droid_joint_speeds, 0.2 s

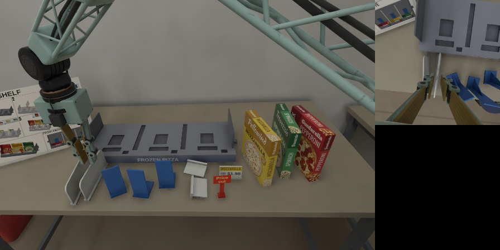R joints 23 53 71 0 56 67, 913 -377 126, 0 0 -100, -100 0 0, 22. Torso joints 130. Base. Camera 494 153 625, 10 -82 -57, -100 -8 -6

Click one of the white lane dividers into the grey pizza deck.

[0.01, 0.12, 0.09, 0.02, -0.24, -0.06, 0.87, 0.000, 0.000, 0.000, 0.00]
